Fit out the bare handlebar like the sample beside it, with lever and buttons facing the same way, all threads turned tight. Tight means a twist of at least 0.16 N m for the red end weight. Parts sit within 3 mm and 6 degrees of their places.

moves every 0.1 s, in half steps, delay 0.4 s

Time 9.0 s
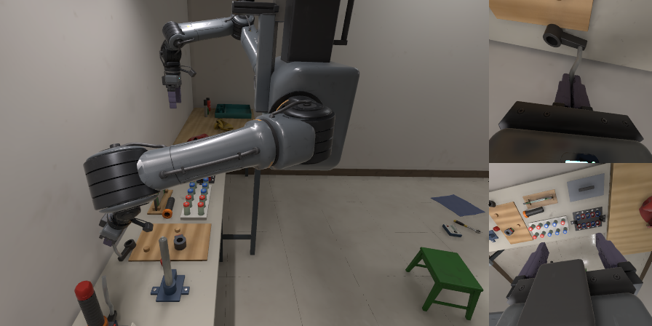C527 R424573536500600500497500600094e497490551 L391656409451584522487517402009e452553338

L539440484470556485500e498422508
L542440485469564483500
L545442485470568480500
L545442485473572478500
L545442485478574478500e506434522
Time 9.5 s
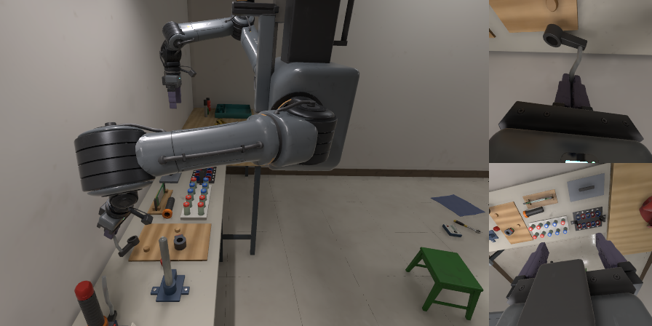C527 R424573535500600500497500600094e497490551 L397644406459589520470508405009e453541335

L547446486484574477500e508440521
L548450488488574475500
L551454489492576475500e504468519
L551456491498576473500e503476517
L551458491503574473500e504470526
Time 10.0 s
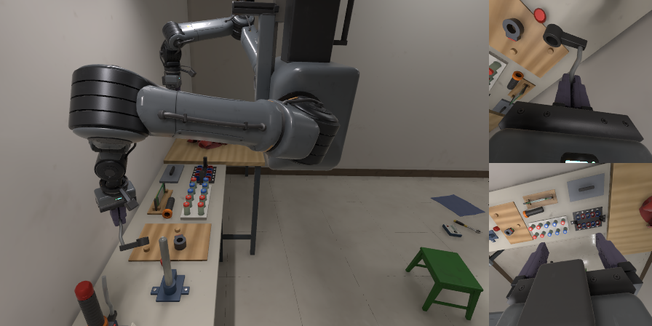C527 R424573536500600500497500600094e497490551 L409628402487598513418497443009e454522339

L551458491506574471500e504466530
L551458491511572471500e501480525
L551458491515570470500
L551458491519570468500
L551458491522568466500
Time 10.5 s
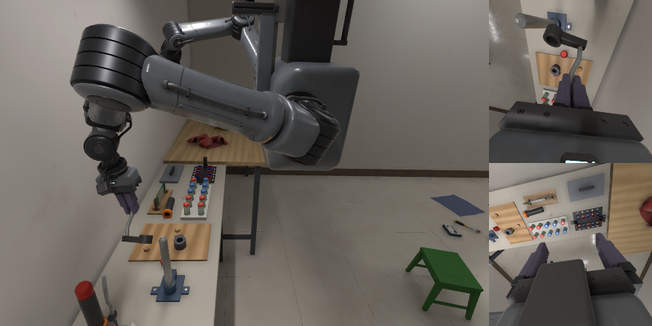C527 R424573535500600500497500600094e497490551 L423615399518598506402517511009e455512344

L548464491526566466500
L545470490531562466500
L542480489535558465500e497492543
L537486492535552468500e496496544
L529492494527538475500
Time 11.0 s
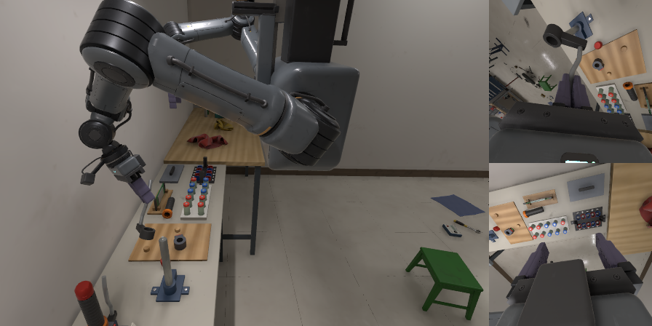C527 R424573536500600500497500600094e497490551 L437603396548588498440534572009e456504353

L516494495517524485500
L507498496508512493500
hold
L500500500500500500500
hold
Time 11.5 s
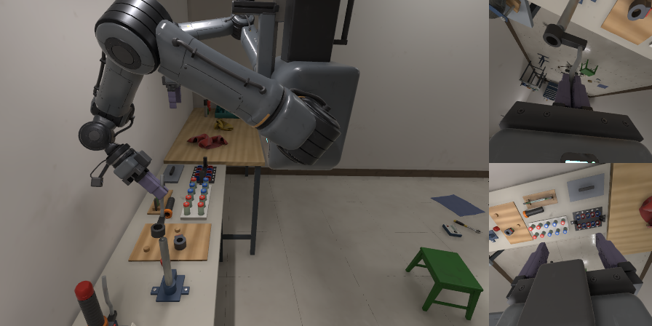C527 R424572536500600500497500600094e497489551 L448598394569572493492518598009e456501365

hold
hold
hold
L501504502
L501510502500498500500
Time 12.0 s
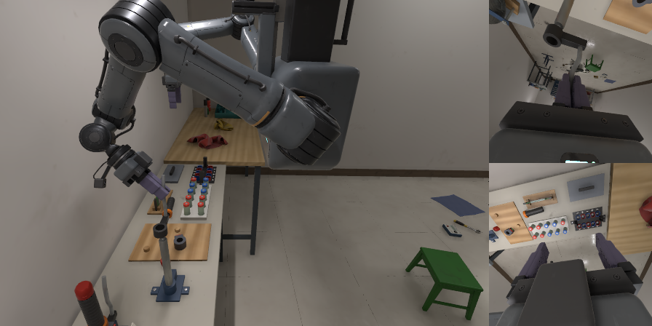C527 R424573536500600500497500600094e497489552 L449598394571570492498514599009e456500367

L501518502502498499500
L500524500
L500526500
L498532501e485534490
L498544501
L500560500501500502500
L500572500
